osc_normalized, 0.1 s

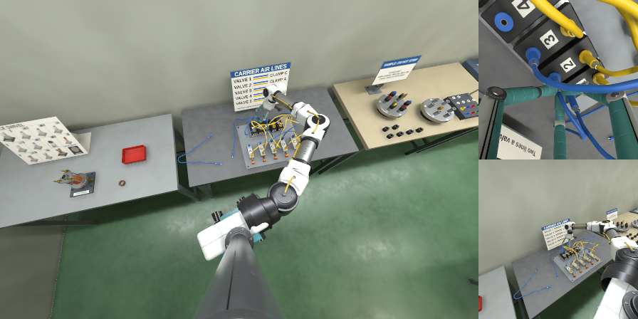R 591 -500 103, 7 28 -96, -16 95 27, 3, tips 0 -8 198, 6 6 199, -4 6 199. Base. Head -28 69. Camera 21 -35 1136, 32 -16 -93, -46 -89 0

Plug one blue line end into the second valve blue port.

[0.008, -0.004, 0.020, 0.000, 0.000, 0.000, 0.77, 0.000, 0.000, 0.000, 0.000, 0.000, 0.000, 0.000, 0.000, 0.000, 0.000, 0.000, 0.000, 0.000, 0.000]
